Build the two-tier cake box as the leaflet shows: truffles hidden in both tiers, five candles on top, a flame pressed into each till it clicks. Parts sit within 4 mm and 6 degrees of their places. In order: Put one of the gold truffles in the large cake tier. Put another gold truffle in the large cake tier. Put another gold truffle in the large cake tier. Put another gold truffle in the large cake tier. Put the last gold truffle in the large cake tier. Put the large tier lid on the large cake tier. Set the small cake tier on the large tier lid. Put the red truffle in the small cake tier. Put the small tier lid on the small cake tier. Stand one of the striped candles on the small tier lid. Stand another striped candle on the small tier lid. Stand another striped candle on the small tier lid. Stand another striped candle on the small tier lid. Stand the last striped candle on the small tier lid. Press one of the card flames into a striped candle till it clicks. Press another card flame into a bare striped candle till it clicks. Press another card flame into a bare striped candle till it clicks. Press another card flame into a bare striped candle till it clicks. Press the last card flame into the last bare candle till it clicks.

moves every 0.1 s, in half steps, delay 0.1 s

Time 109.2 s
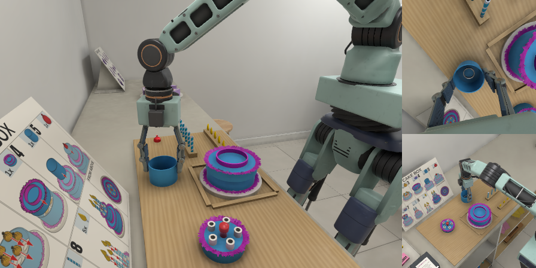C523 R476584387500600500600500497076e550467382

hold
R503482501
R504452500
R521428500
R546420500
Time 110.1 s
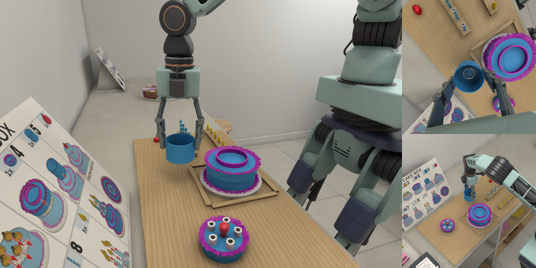C523 R491565388499600499600501497076e564446380

R606480502
R601486502
R584496500
R557510501
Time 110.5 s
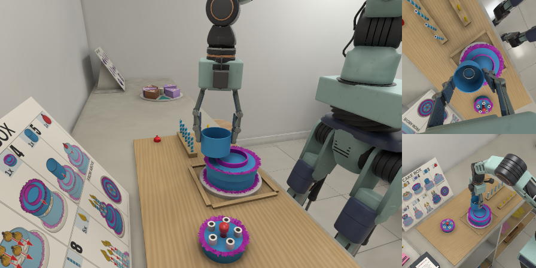C523 R514561388499600499600501497076e580432381

R530516500
R509510500
hold
R500500500
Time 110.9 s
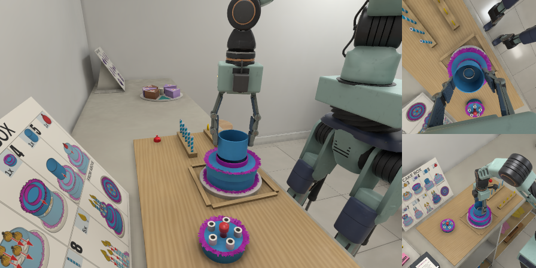C523 R522563388500600500600500497076e583430381

hold
R500502500
R500506500
R502510499
R502510499
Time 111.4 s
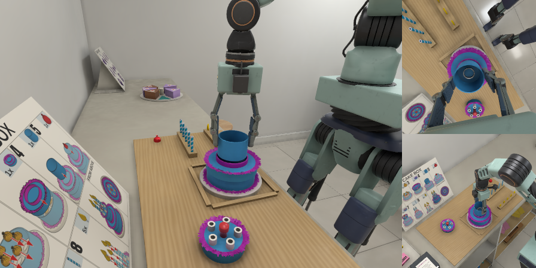C523 R522564388500600500600500497076e583430381

R500510500
R500510500
R500510500
R500510500
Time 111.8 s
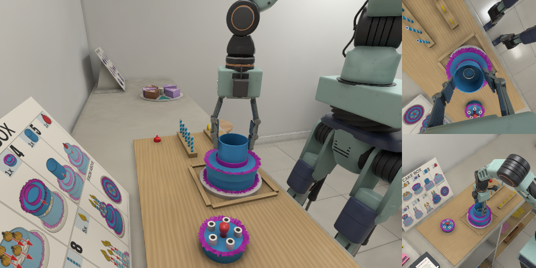C523 R523566387500600500600500496076e581432380

R500508500
hold
hold
R500500500
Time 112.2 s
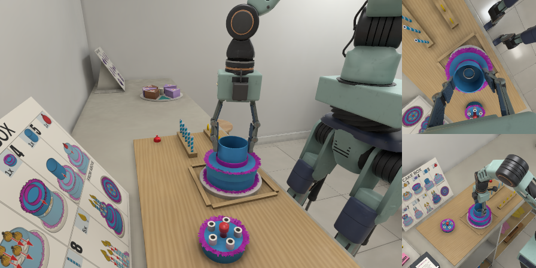C523 R522567388500600500600500496076e581432380

hold
R500500500500500500510
hold
hold
hold
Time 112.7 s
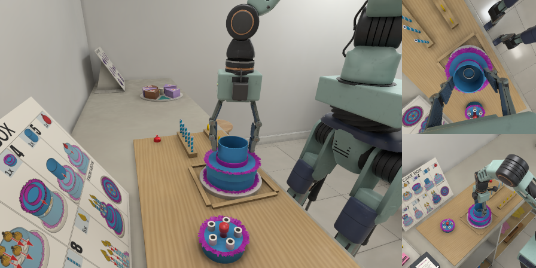C523 R522567388500600500600500496086e581432380

R500484500
R500456500
R496430505
R489414513
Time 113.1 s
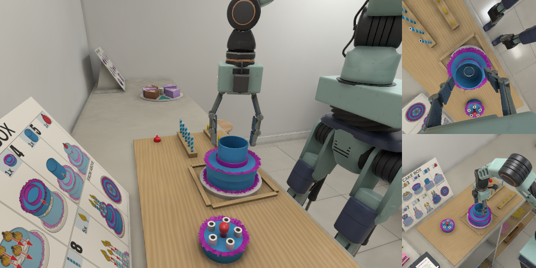C523 R522561388500600500600500497086e583430381

R472430529
R448466551
R430504565
R424526570e426538506
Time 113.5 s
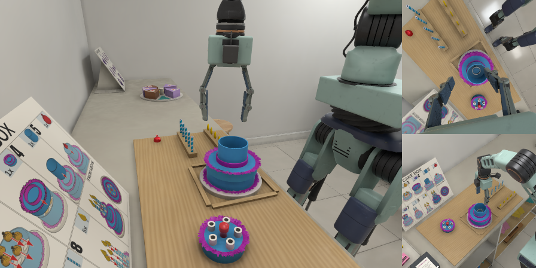C523 R514549396500600500600500496086e585425386

R428532568e425544509
R428534568
R428534568
R429534570
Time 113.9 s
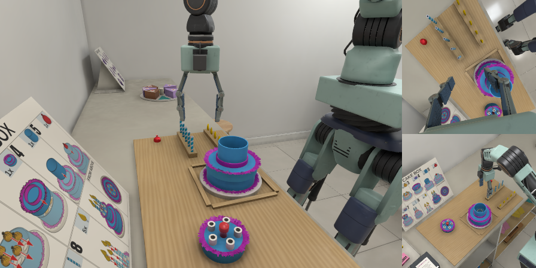C523 R499556411501600500600499497086e569435389

R430532567
R430532567
R428534568
R430534567
